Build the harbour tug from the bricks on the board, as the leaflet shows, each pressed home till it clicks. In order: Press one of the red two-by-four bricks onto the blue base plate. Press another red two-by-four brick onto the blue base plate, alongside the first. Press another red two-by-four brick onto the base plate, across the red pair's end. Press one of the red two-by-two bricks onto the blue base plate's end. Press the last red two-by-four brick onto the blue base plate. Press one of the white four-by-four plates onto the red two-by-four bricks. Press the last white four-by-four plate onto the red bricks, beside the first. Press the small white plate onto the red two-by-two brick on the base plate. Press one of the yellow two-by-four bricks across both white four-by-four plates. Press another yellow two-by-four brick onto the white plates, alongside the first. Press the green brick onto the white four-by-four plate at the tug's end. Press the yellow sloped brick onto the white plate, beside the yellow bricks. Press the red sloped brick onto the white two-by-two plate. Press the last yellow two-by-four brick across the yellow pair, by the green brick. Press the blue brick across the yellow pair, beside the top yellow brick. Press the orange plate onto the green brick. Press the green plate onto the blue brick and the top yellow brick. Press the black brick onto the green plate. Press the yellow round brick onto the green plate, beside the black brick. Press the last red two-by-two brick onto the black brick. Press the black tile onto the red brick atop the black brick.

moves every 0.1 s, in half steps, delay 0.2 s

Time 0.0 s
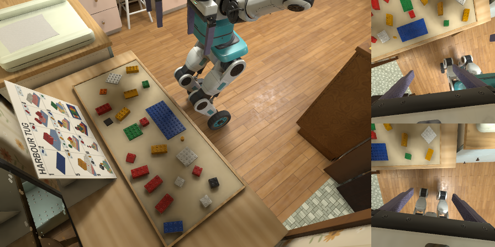C557 R465646485500600500456500590128e441598554 L514636428500600500456500590128e588582419

hold
B500500503
B498500510
B497500520
B495500530
L502500499 B494500540
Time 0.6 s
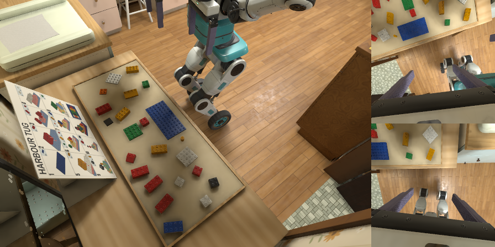C557 R466646484500600500454500589128e441598553 L517636428500600500454500589128e589582420

R502500499 B493500548
B491499556
L502500499 B490499562
B489499568
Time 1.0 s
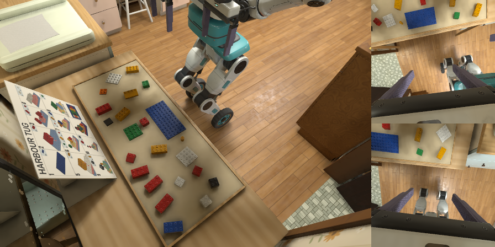C557 R476646476500600500443500582128e442598542 L533636427500600500443500582128e605582427

R501500498 B489499573
B489499576
B488500578
B488500579
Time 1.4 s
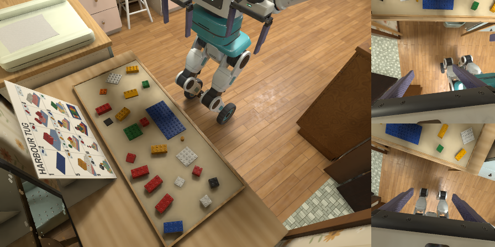C557 R495646465500600500427500568128e447598523 L561636429500600500427500568128e630582444

B488499579
B488499577
B488499573
B489499569
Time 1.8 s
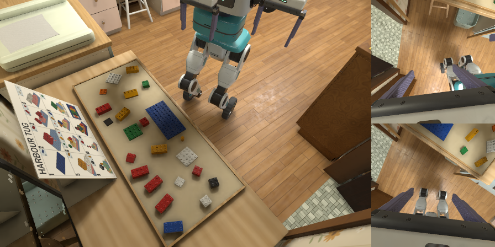C557 R520646457500600500411500546128e460598498 L593636441500600500411500546128e658582477

B491499564
R498500501 B492500557
B492500549
B493500541
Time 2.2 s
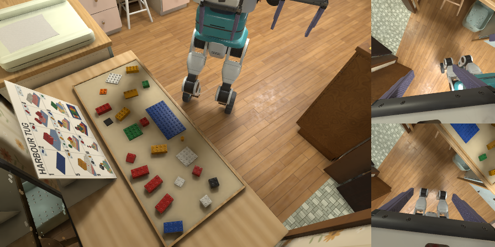C557 R539646456500600500404500527128e472598485 L614636455500600500404500528128e671582503

B495500532
R498500499 L498500499 B497500522
B498500512
L498500499 B501500504
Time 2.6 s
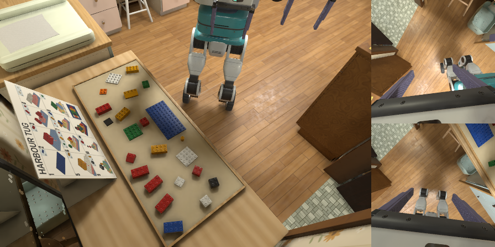C557 R549646458500600500402500518128e479598480 L624636463500600500402500518128e675582515

R498500501 B508500501
B518500502
B527500504
B536500505
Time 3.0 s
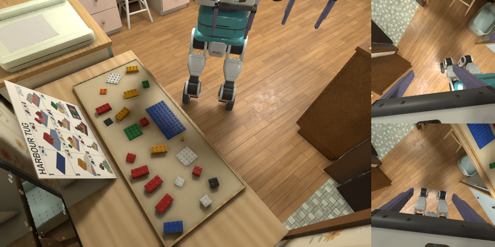C557 R549646454500600500401500516128e479598475 L624636461500600500401500517128e675582515

B544500506
B551500507
B557500509
B561501509
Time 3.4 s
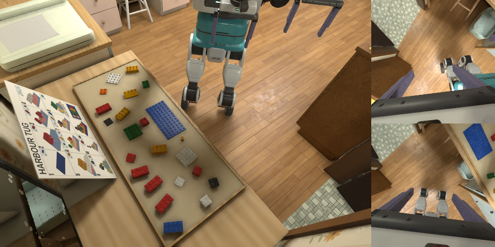C557 R548646436500600500401500515128e478598455 L623636444500600500401500515128e672582498

B565501509
B567501510
B568500510
B567500510
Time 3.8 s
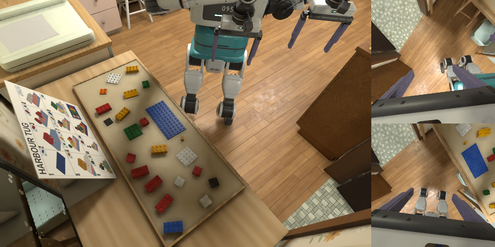C557 R547646407500600500401500512128e476598425 L621636417500600500401500512128e669582474

B565501509
B562501509
B557500508
B551500508
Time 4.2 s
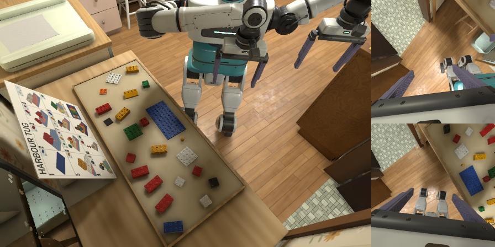C557 R546646382500600500400500509128e475598401 L621636394500600500400500509128e668582454

B544500507
B537501505
B528500504
B519500503
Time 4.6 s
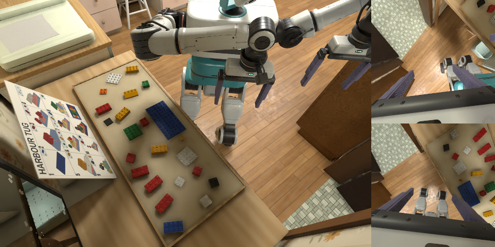C557 R547646358500600500400500507128e475598372 L621636372500600500400500507128e666582431

B509500501
B502500497
B500500489
B500500478
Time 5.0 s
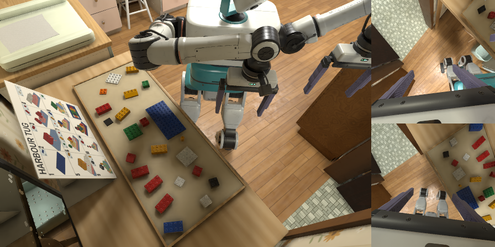C557 R547646353500600500400500507128e475598367 L621636367500600500400500507128e666582426

B501500466
L498500499 B502500456
R498500501 B502500447
L499500498 B502500439
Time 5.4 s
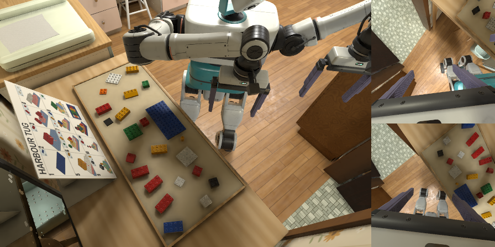C557 R538646354500600500401500516128e468598374 L613636360500600500401500516128e663582414

R498500501 B502500432
B502500428
L498500499 B502500425
B501500423
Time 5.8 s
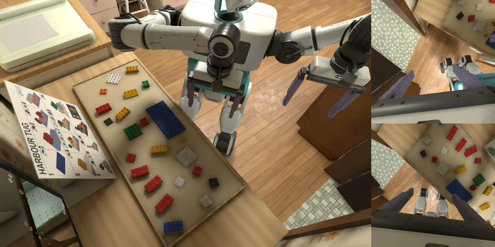C557 R521646355500600500406500533128e458598385 L596636349500600500406500533128e657582396

B501500422
B502500424
B502500428
B502500433
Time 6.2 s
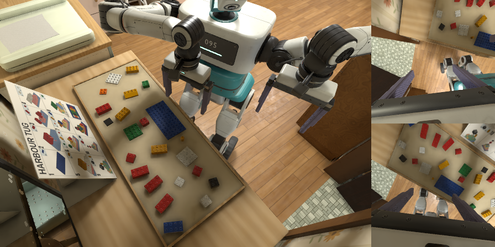C557 R498646364500600500418500557128e443598412 L568636338500600500418500557128e637581365

L502500501 B501500439
B501500447
B501499457
B501500467
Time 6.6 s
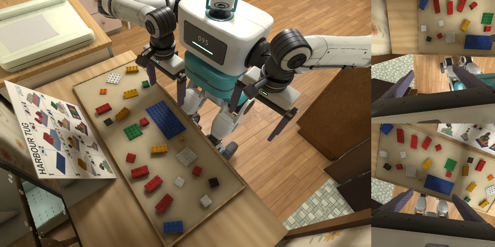C557 R483646373500600500430500571128e439598431 L548636334500600500430500571128e620582348

B501500477
R501500498 L502500499 B500500489
R501500498 L502500499
hold
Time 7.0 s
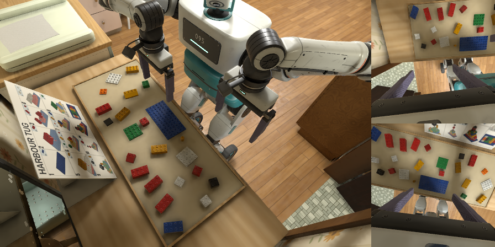C557 R478646378500600500435500576128e438598438 L539636334500600500435500576128e613582343

L502500499
hold
hold
hold
L499500498
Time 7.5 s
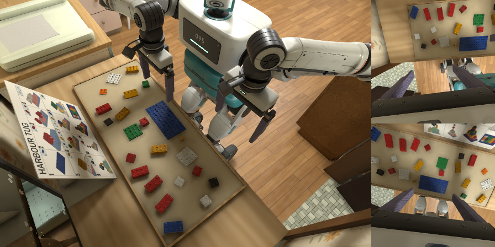C557 R478646378500600500435500576128e438598438 L540636334500600500435500576128e613582343

L501500491501498502500
L503498482502494506500
L506498471501490510500
L508500458502486514500e527534494
L511504447505482517500e529544491
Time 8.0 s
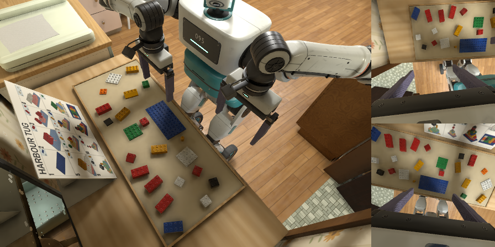C557 R478646378500600500435500576128e438598438 L540636330496600501432497573128e615586342

L512510438506480519500e529556487
L514518431508478519500e528566481
L513528427510478520500e522576477
L511542426512478519500
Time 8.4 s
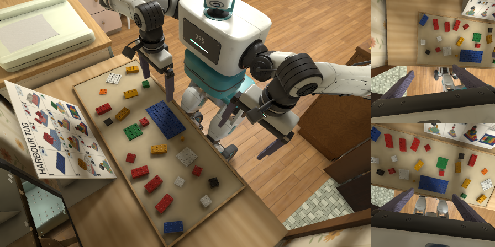C557 R478646378500600500435500576128e438598438 L543638317481598504424482562128e622598339

L503556428513480517500
L492568431514482512500e490590467
L479580437516486510500e475592459
L463590448516490505500e460592458
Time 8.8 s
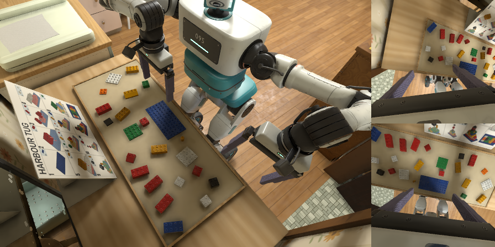C557 R478646378500600500435500576128e438598438 L544649301466594511419465547128e623618332

L446594460515494502500e441584457
L431592471511500497500e426570458
L416586479508504493500e414554459
L407576489503508489500e405544464
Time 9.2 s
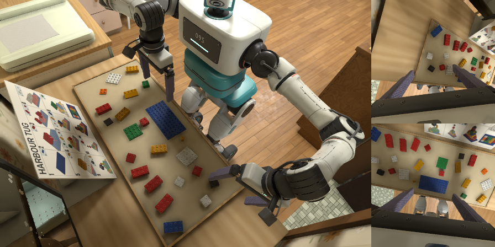C557 R478646377500600500435500576128e438597438 L535667293463591520418458539128e615632325

L405566497498512486500e398530468
L406552501493514485500e398514475
L409538503489514485500e401504482
L415526503484514482500e404490487
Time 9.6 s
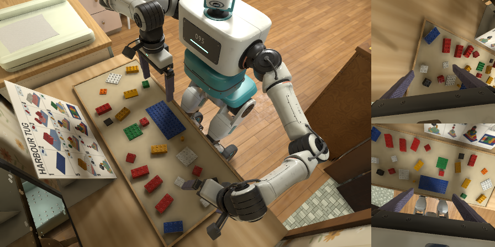C557 R478646378500600500435500576128e438598438 L515683291473593525418465544128e593642317

L425516502480514483500e412482491
L434504497479512486500e422476497
L444496496479510486500e432476502
L455492495479508487500e440476503
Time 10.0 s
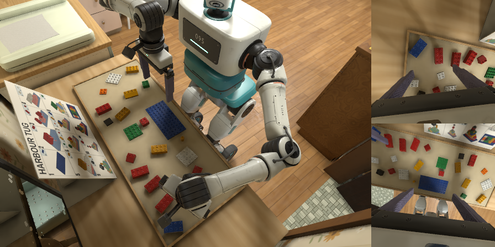C557 R478646378500600500435500576128e438598438 L497688291489598516420481556128e572641313

L465490494483508491500e456482505
L475490493488506493500e470482505
L484492496491502497500
L491496499495502497500
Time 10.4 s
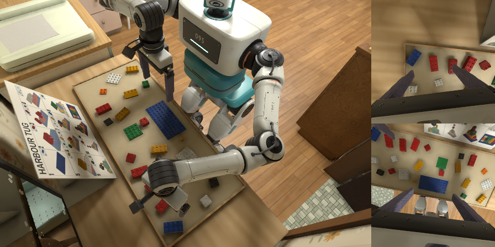C557 R478646378500600500435500576128e438598438 L487686290499600502423498563128e556635314

hold
L500500500500500500500
L500500500
hold
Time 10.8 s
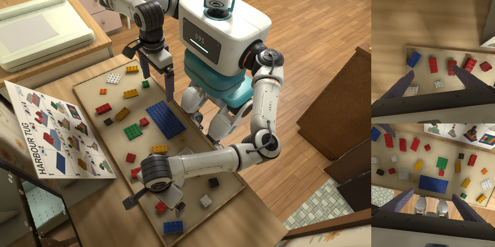C557 R478646378500600500435500576128e438598438 L486685290500600500423500564128e555634315

R494504502500504500460 L500508500500500500460
R478514504500514500460e491490519 L500528500500500500460
R459528508500528500460e483488532 L500542500500500500460
R439540512500544500500e470504540 L500542500
R424550517500552500460 L500534500
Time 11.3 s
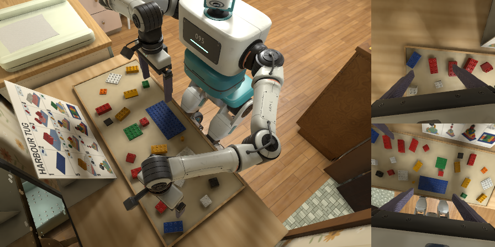C557 R475649378500600500441500581128e436596442 L486689290500600500423500564128e556636315

R418554519500556500470 L500520500501500502460
R418554519500558500500 L500508500501500502460
R418554519500558500500 L500502500500500500472
R415554517500558500500
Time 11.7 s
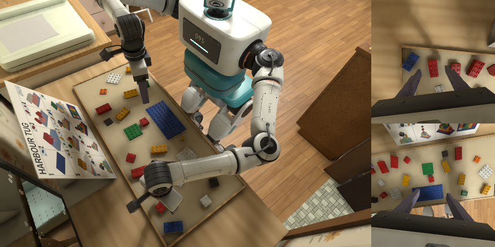C557 R458660382500600500478500597088e428602452 L486695290500600500423500564059e557638315

R415556517500558500500
R418554519501556502500
R418554519501556502500 L500498500
R417554517501558502500
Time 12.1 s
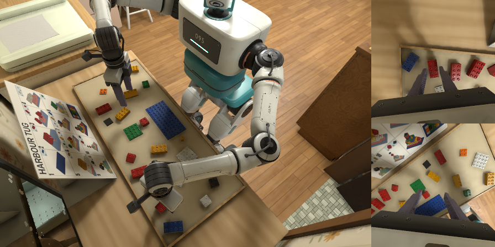C557 R442670385501600500517500599073e424606458 L486695290500600500423500564041e556638315

R417556517500558500500
R419554516498556501500
R427552516499550502500
R441546514501542502500
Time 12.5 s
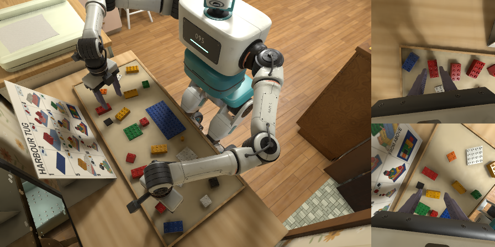C557 R422684389501600500562499579073e420614465 L486695290500600500423500564041e556638315

R462538507501530502500
R480530504499516502500
R492516502
R500506500
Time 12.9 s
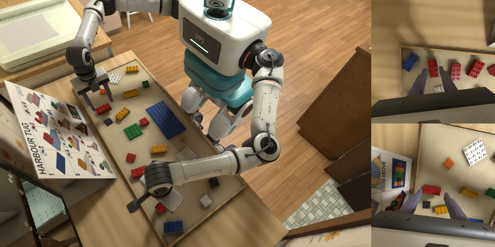C557 R411693392500600500580499560073e419618466 L486695290500600500423500564041e556638315

R501502498500500500500
hold
hold
L498508501
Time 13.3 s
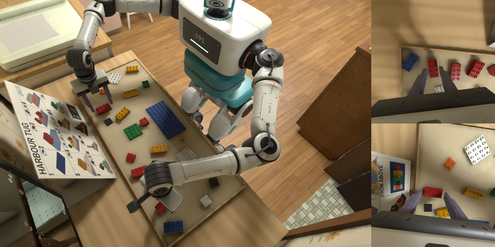C557 R410695392500600500582500557073e419619466 L486695290500600500423500564041e556638315

L498516501
L500520500
L500518500
L500516500
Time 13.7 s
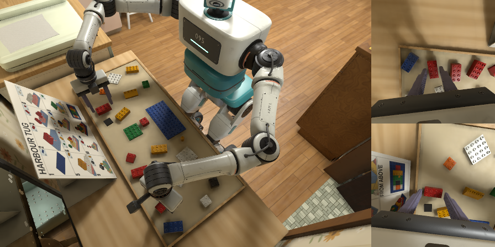C557 R410695392500600500582500557073e419619466 L486697290500600500423500564041e556639315

L500512500
hold
hold
L500500500500500500460
